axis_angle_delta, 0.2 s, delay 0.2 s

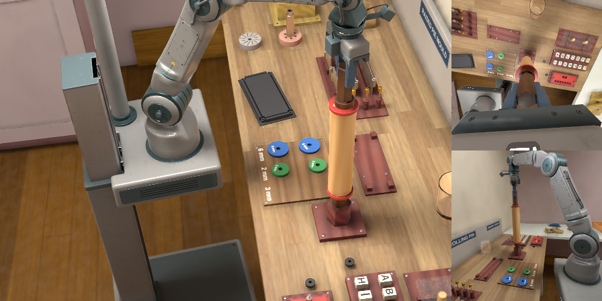R 446 -311 496, 0 0 -100, 17 -99 0, 31. Base. Camera 26 -1505 1520, 8 71 -70, 98 -19 -8

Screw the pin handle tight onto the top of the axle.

position: 0.0 0.0 0.1; rotation: 0.00 0.00 -1.00 7.0; gripper: 0.0
base: 0.0 0.0 0.0
